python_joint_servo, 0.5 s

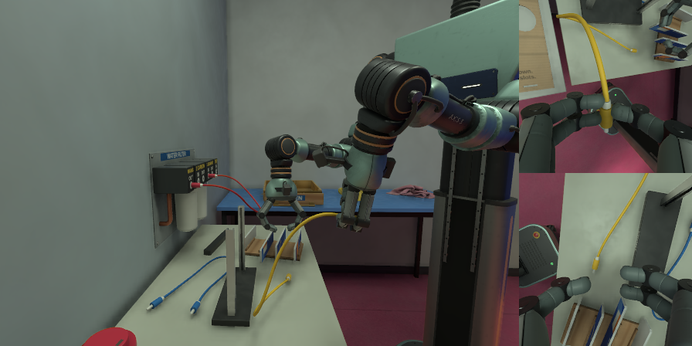R joints 22 -3 76 6 -93 22, 560 -175 156, 9 17 -98, 94 -35 3, 31, tips 0 -25 129, 12 24 131, -12 23 130. L joints 40 -9 63 18 -107 61, 589 73 263, -11 -39 -91, -62 -69 37, 7, tips 0 14 130, 12 -9 130, -12 -11 131. Torso joints 856. Base. Camera 944 389 408, -48 -87 -13, -87 49 -1
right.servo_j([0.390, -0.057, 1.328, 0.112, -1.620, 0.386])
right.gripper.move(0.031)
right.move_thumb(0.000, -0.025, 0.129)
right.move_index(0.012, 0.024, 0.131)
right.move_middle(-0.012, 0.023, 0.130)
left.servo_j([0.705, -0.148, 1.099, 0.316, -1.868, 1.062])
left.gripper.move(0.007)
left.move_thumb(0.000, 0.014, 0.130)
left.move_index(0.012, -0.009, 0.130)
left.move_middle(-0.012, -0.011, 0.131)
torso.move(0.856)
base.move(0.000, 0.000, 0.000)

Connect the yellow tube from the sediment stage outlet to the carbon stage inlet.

right.servo_j([0.362, -0.085, 1.062, 0.012, -1.346, 0.690])
right.gripper.move(0.032)
right.move_thumb(0.000, -0.025, 0.130)
right.move_index(0.012, 0.025, 0.131)
left.servo_j([0.706, -0.148, 1.097, 0.317, -1.867, 1.061])
left.gripper.move(0.000)
left.move_thumb(0.000, 0.001, 0.121)
left.move_index(0.012, 0.001, 0.124)
left.move_middle(-0.012, 0.002, 0.124)
